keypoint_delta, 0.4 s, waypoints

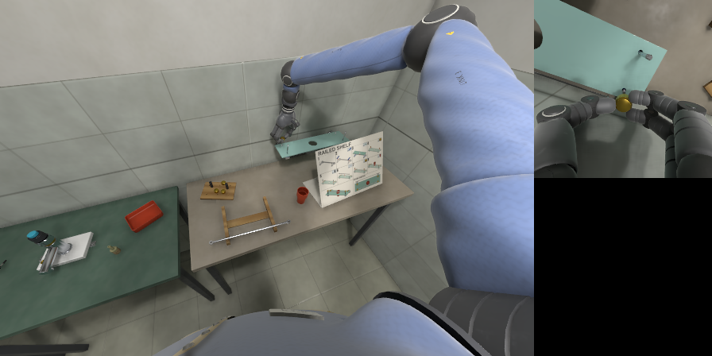R 86 590 836, -7 99 10, -79 0 -61, 16, tips 0 -22 159, 15 17 160, -15 16 160. Base. Camera 789, 0 74 68, 100 0 0

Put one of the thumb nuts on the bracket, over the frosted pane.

R499526502487501489512501507t500505498i500495498m500496499 B500500500
